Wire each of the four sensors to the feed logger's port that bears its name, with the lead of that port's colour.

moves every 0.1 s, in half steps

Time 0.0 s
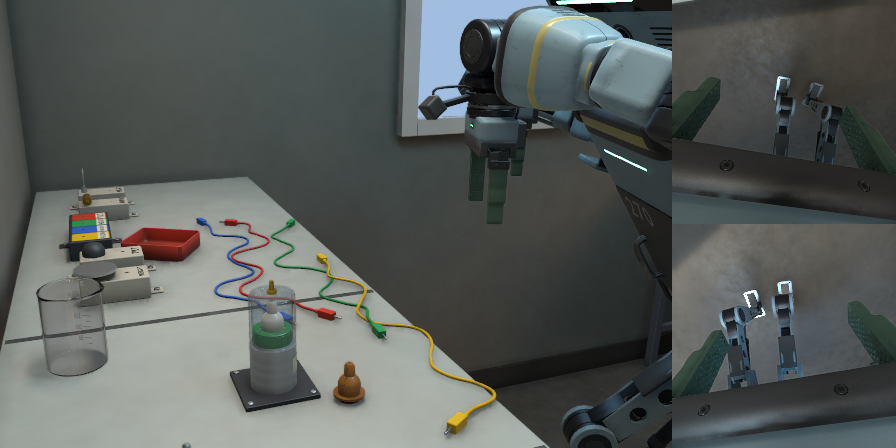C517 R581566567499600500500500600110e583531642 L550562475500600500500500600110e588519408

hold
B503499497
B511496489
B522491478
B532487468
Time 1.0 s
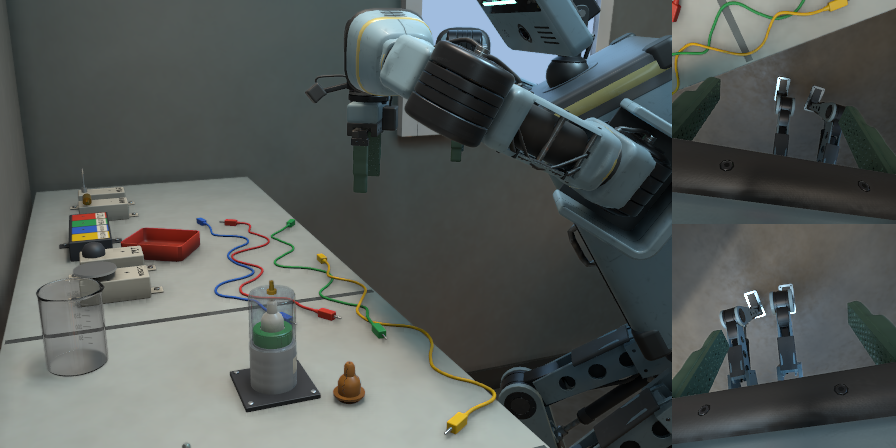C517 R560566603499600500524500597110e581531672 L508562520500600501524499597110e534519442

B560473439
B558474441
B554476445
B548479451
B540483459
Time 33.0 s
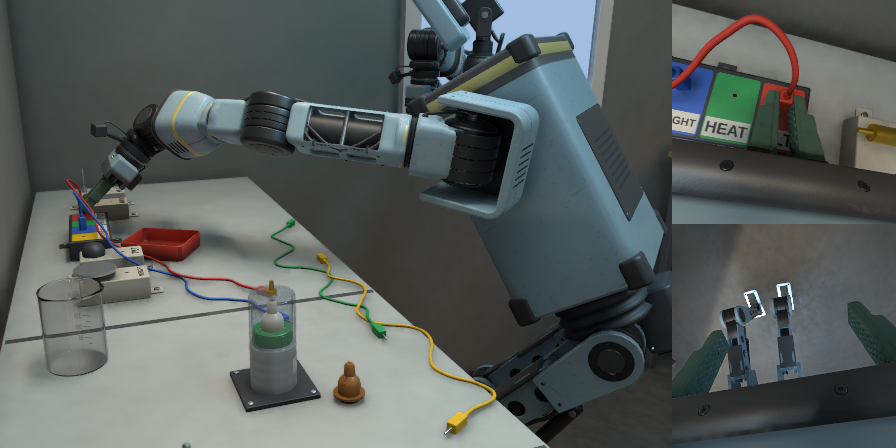C517 R548566645499600500548501588110e587531710 L373589573434571475464499593010e471542541

hold
L500508500502502498500
hold
hold
L500514500500500496500
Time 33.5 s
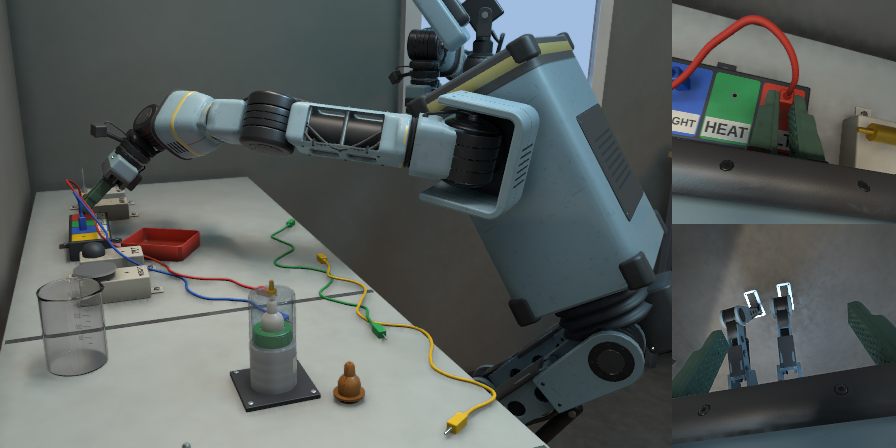C517 R548566645499600500548501588110e587531710 L373589573434571476465499594010e471542540

L500520500500500494500
L500526500502500494500
L500530500502500494500
L500530500
L500532500
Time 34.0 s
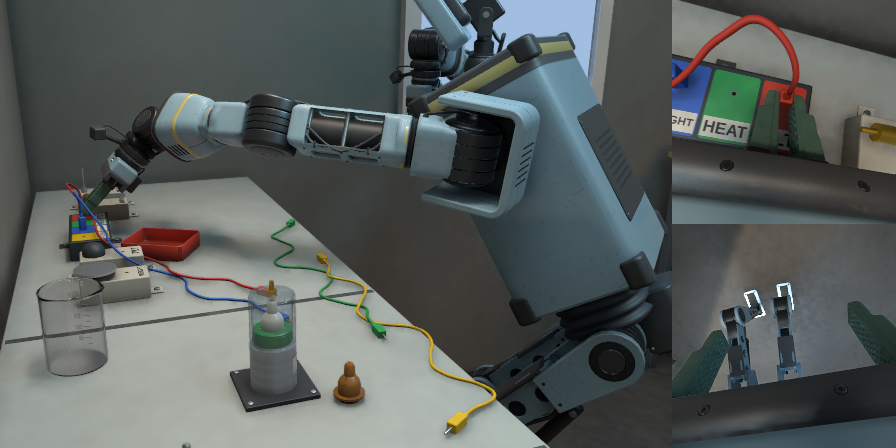C517 R549566645499600500548501588110e587531710 L373591573435572476464498593010e471544542

hold
hold
L500522500
L500514500500500496500
L500504500500500500500
L500496500
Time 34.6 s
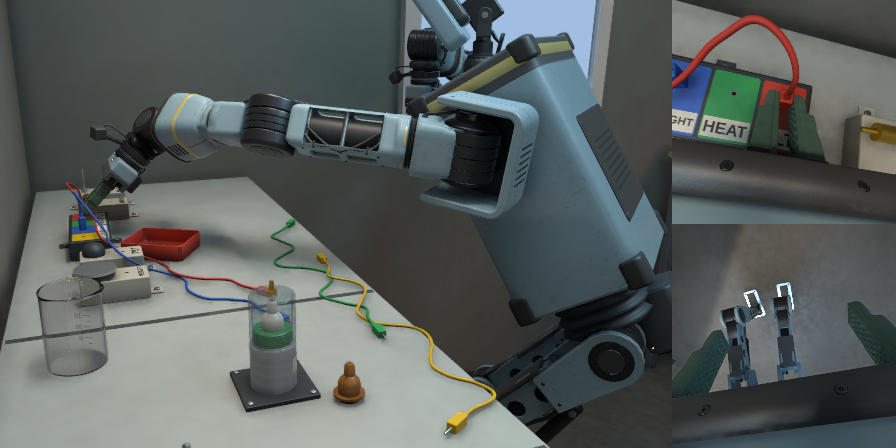C517 R548566645499600500548501588110e587531710 L373591573434571476464499593010e471543541

L500496500500500500500
hold
hold
L500494500500500502518
hold
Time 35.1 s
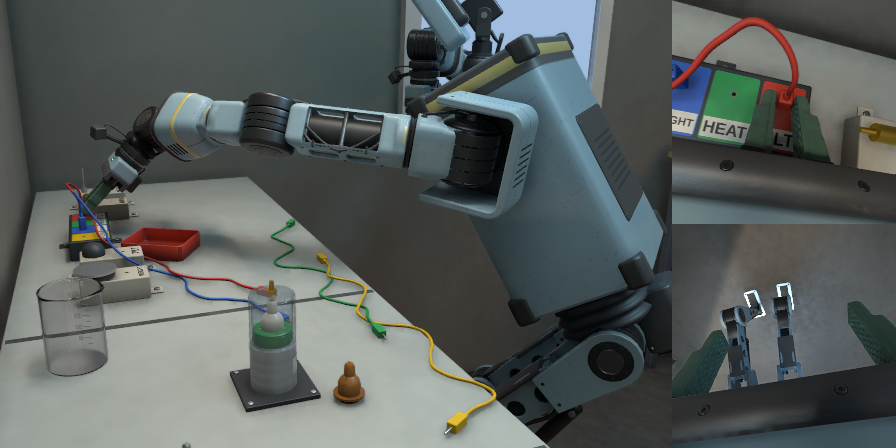C517 R548566645499600500548500588110e587531710 L373590573434571476464499593023e471542541

L502498500
hold
L504498500
L510488505
L522476507502498498500
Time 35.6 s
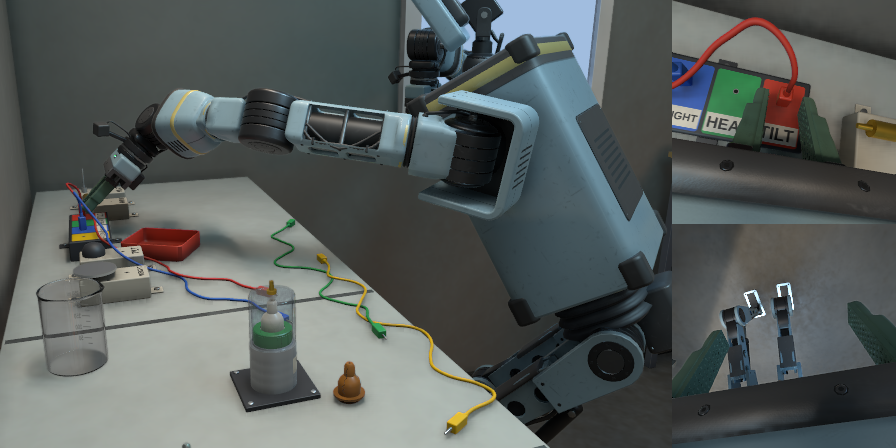C517 R548566645499600500548500588110e587531710 L375588573434571476464499593028e471541539

L535464510506496496500e503456476
L548456509512492495500
L556454501517486491500
L559456491523482489500
L557460483525482487500
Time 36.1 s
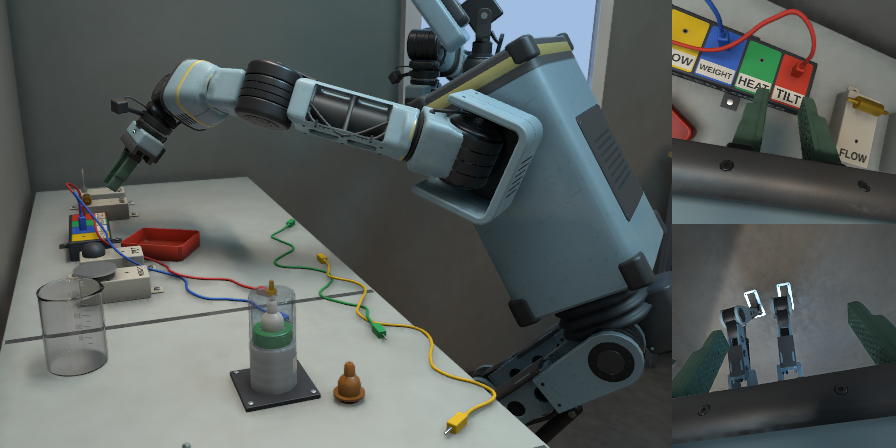C517 R548566645499600500548501588110e587531710 L388577574442579480454488588028e472529529

L557462477525480487500
L557462475525480487500
L557462475527480487500
L557462475527480487500
L555464477525480487500
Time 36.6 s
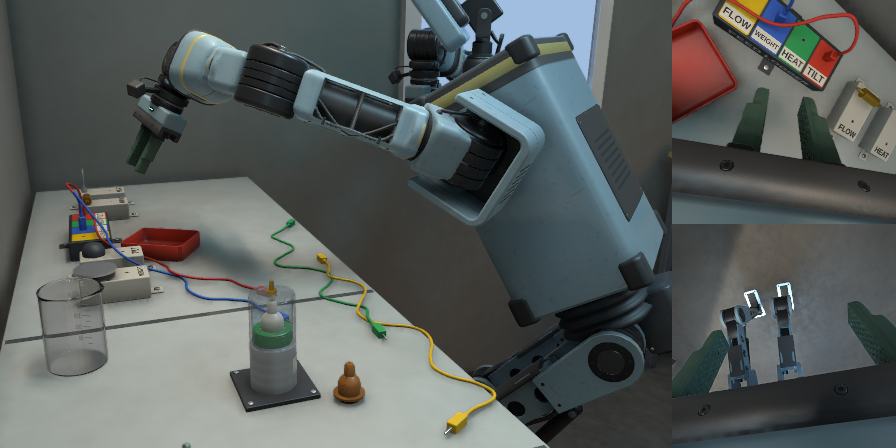C517 R548566645499600500548501588110e587531710 L404566567454588490437475573028e474522511

L549466479523482489500
L539472484519486491500
L527480489512490493500
L516490495
L506498498502498498500
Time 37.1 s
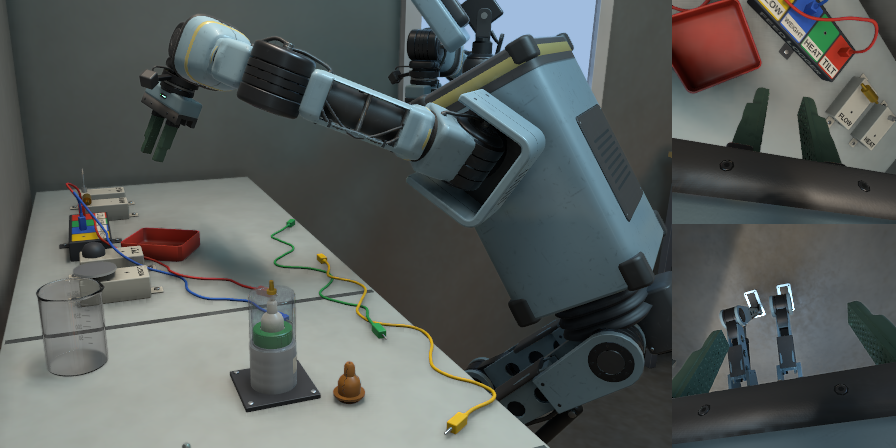C517 R548566645499600500548501588110e587531710 L412560564460591497429471564028e477520502

L500500500
hold
hold
B499499504
B497497516
B493494533
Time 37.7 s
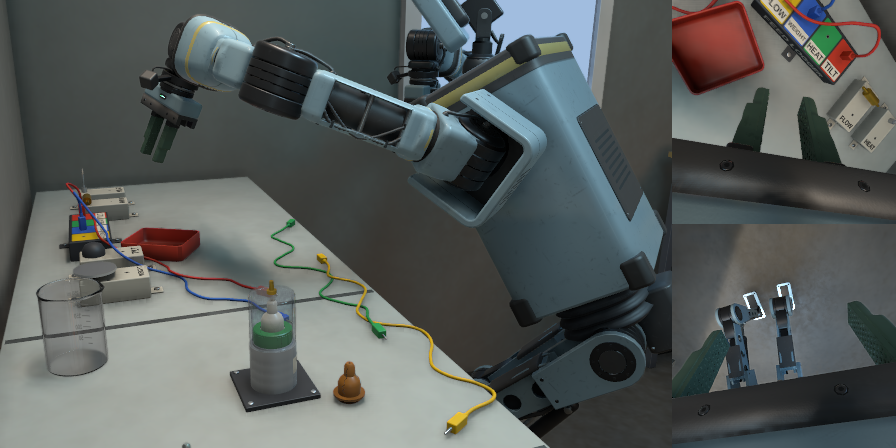C517 R547566645499600500546500589110e585531710 L412561560460592496427471562028e479520500

B490491549
B488488560
B488487566
B488487566
B489489560
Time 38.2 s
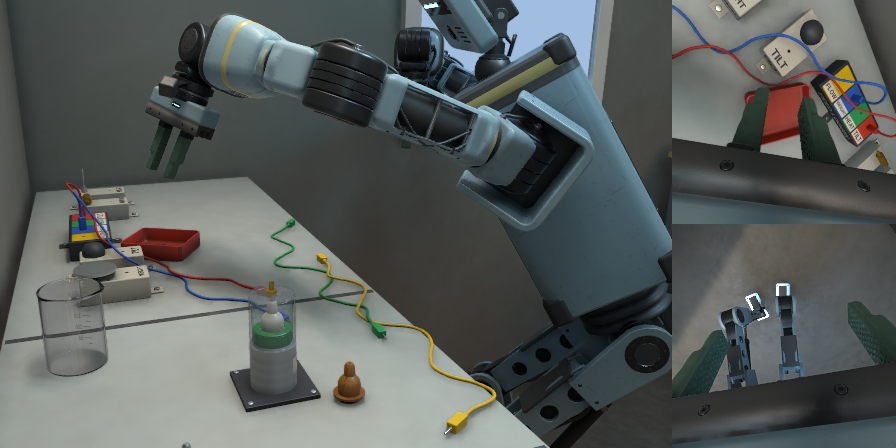C517 R540566634499600500526500597110e562531706 L427560523462591488415471545028e505520478

B490491549
B493494534
B497497517
hold
hold
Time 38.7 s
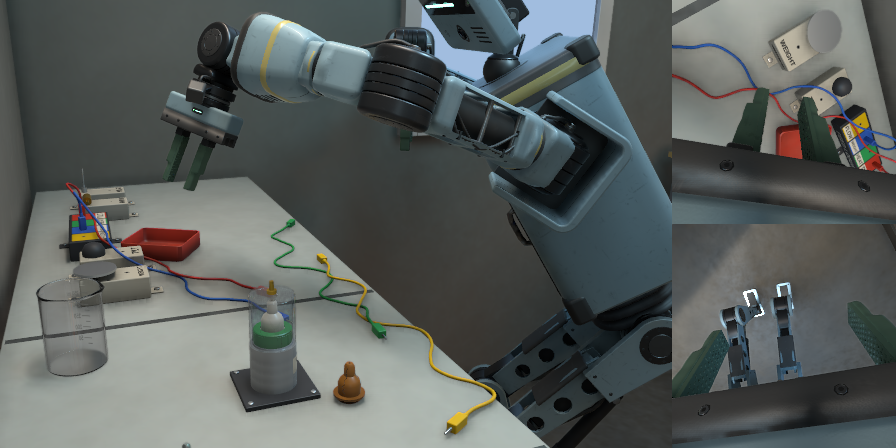C517 R538566629499600500515500599110e552531703 L437560505463591483411471535028e520520469

hold
hold
L512502503504498498500
L524508507508496498500
L541510512516494497500
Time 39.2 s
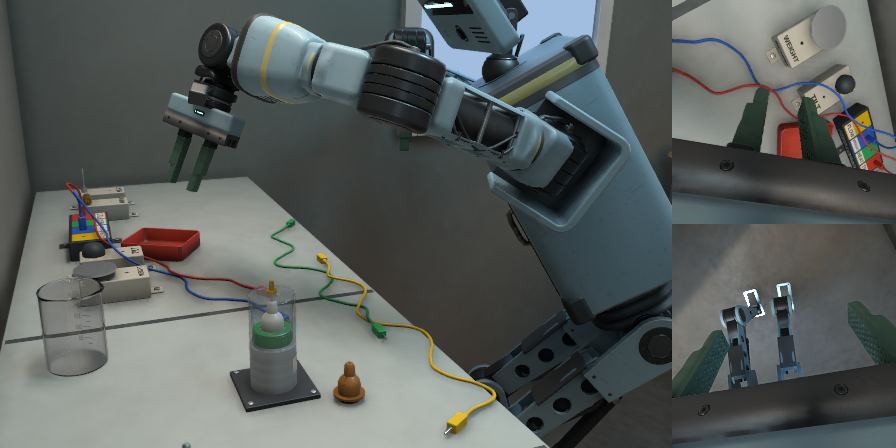C517 R537566629499600500515501599110e552531703 L439561506464592485410470533028e520521468

L557512519522490493500
L571512522529488492500e527526455
L577512524531486492500e531532452
L579510524531486492500
L579508526531486492500
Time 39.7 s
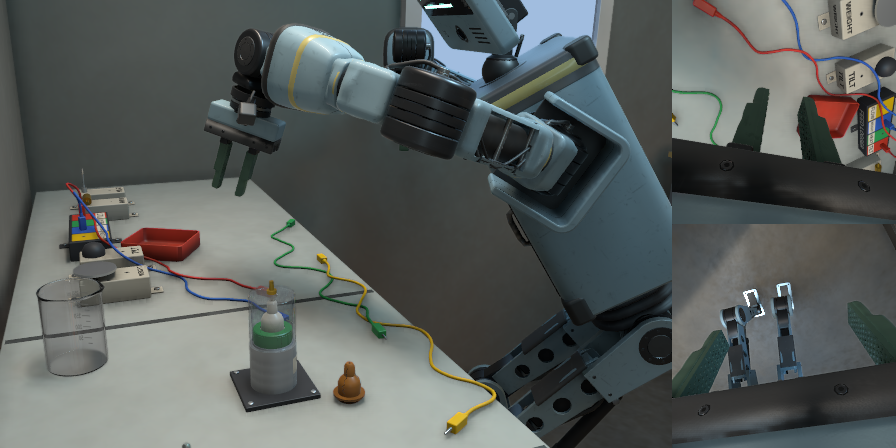C517 R538566629499600500515501599110e552531703 L458564512470595506406470515028e528527456

L579508526533486490500
L579510526533486490500
L579508526533486490500
L577510526531486492500
L571514524531486492500
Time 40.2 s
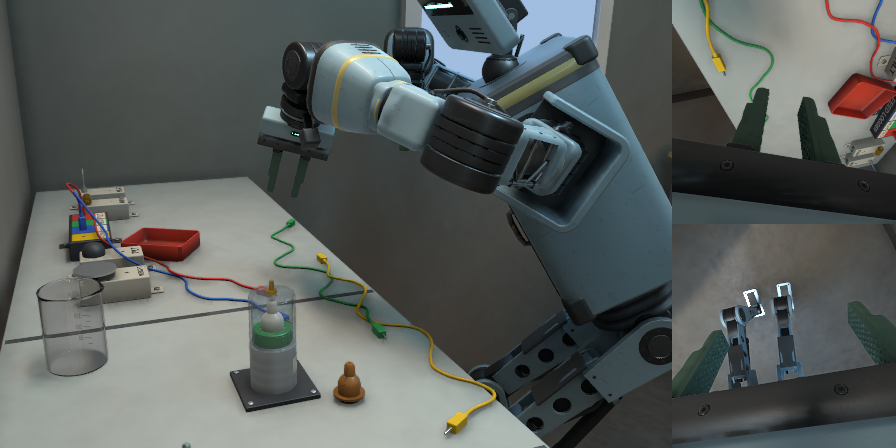C517 R538566629499600500515501599110e552531703 L479566519476592530403476494028e540535445

L561522521533488490500
L547534517533488490500
L537546514533486492500
L531552514531486492500
L525552513531486492500
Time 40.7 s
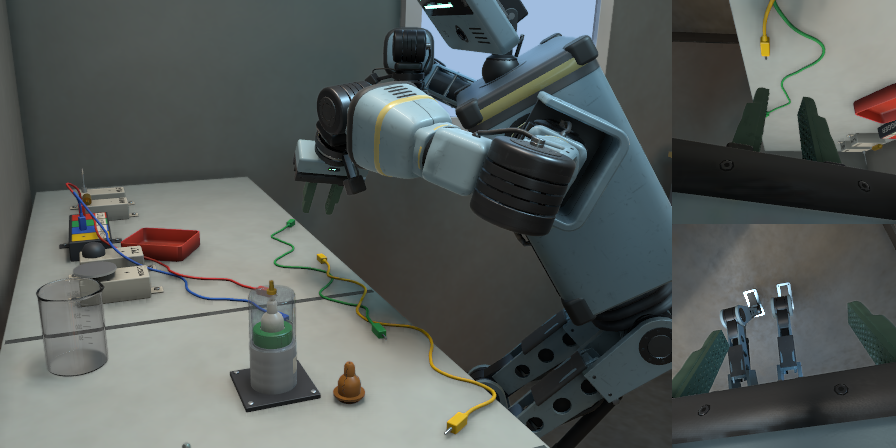C517 R538566629499600500515501599110e552531703 L492576523477582552403488477028e553545437

L521550511529488492500
L520544507526490493500
L514532505518492495500
L510520505512494497500
L504510502
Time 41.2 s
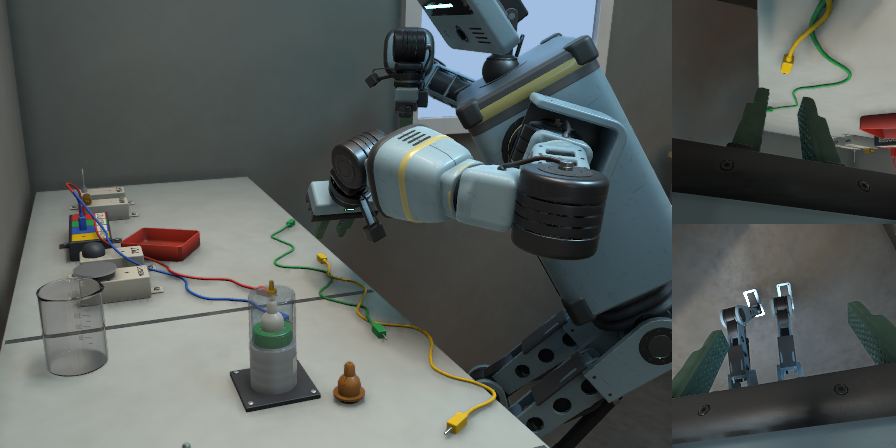C517 R538566629499600500515501599110e552531703 L496586526476571566406500467028e563550433

hold
hold
L500500500
L500502502500500500494
L498506506
L495514512
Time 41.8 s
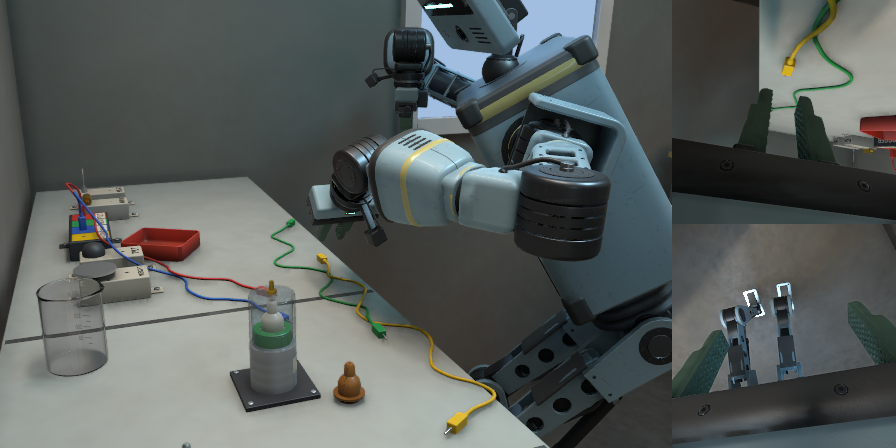C517 R538566629499600500515500599110e552531703 L496587526476571567406500466022e562551433

L491526524
L488536529500498500500
L486540531
L488538527500498500500
L491534518
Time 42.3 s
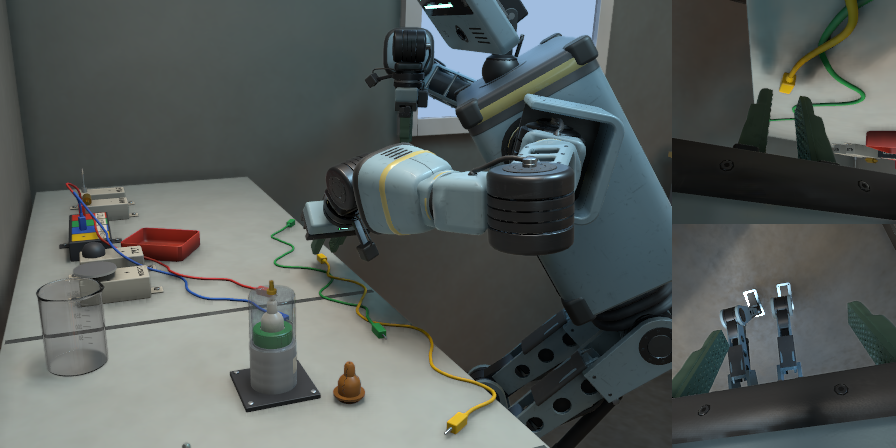C517 R538566629499600500515500599110e552531703 L493596533476571566406500466022e554550436

L495528510
L500520506
L500512502
hold
hold
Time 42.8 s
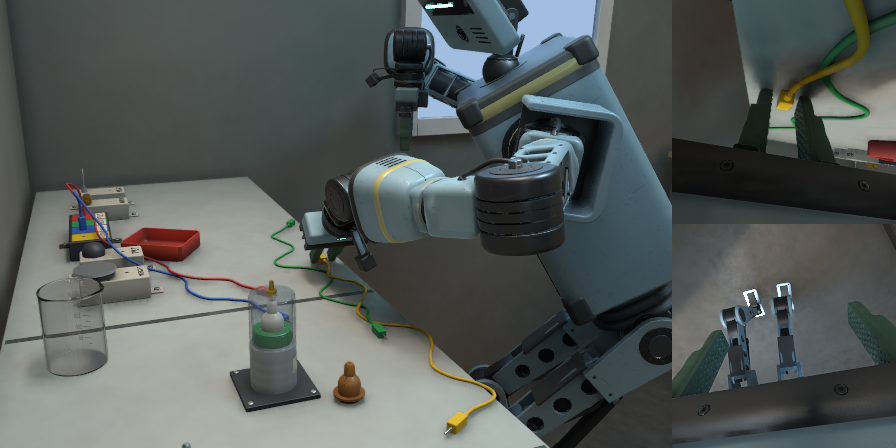C517 R538566629499600500515501599110e552531703 L493600535475570567406500465022e552551437

hold
L500506500498500500478
hold
hold
hold
hold
